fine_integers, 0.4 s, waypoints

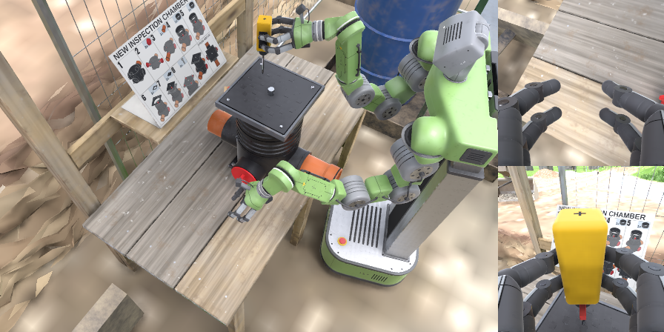R 610 15 674, 96 11 -24, 12 -99 0, 34, tips 17 -24 146, 18 26 146, -18 26 146, -18 -24 145. L 589 414 278, 55 14 -82, 10 -99 -10, 45, tips 19 30 147, 18 -31 146, -18 -31 147, -18 31 147. Base. Camera 383 1004 1474, 15 -53 -83, -96 -27 0
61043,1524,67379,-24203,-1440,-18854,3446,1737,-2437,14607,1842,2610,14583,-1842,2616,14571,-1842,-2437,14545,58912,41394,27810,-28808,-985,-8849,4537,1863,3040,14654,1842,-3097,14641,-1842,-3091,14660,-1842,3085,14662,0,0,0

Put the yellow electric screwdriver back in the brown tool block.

56145,-12959,68991,-24031,-1808,-18749,2016,1725,1467,12608,1942,-2894,10679,-1742,-2810,10861,-1742,2737,11162,58889,41440,27805,-28796,-989,-8858,4592,1861,2970,14684,1842,-3138,14708,-1842,-3084,14645,-1842,3075,14667,-1,3,0
